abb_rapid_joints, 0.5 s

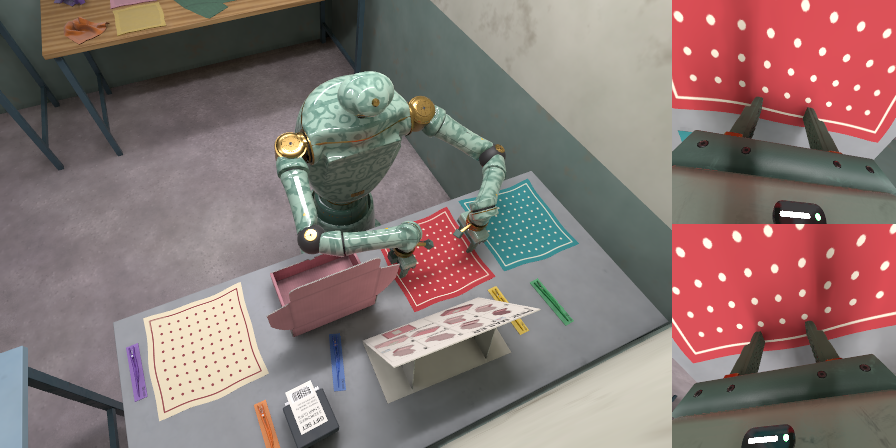R joints 91 13 -80 88 -144 118 -56, 528 -17 814, 0 0 -100, 100 -1 0, 58. L joints 77 47 -61 102 118 -126 2, 533 252 814, -1 -1 -100, -100 2 0, 58. Torso joints 194. Base. Camera 1017 -471 2039, -50 22 -84, 39 92 1
T_ROB_R: MoveAbsJ [91.1,13.1,-80.2,88.0,-143.7,117.8,-56.2], vmax, fine, tool0;
T_ROB_R: g_MoveTo 57.9;
T_ROB_L: MoveAbsJ [77.5,46.6,-61.3,102.3,118.0,-125.9,2.3], vmax, fine, tool0;
T_ROB_L: g_MoveTo 57.9;
Set_torso [194.2];
Set_base [0.0,0.0,0.0];

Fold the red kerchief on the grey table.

T_ROB_R: MoveAbsJ [90.8,13.0,-80.3,87.7,-143.8,117.4,-56.2], vmax, fine, tool0;
T_ROB_R: g_MoveTo 60.9;
T_ROB_L: MoveAbsJ [77.0,46.5,-61.1,102.0,117.3,-125.5,1.8], vmax, fine, tool0;
T_ROB_L: g_MoveTo 60.9;
Set_base [-0.1,-0.1,0.0];
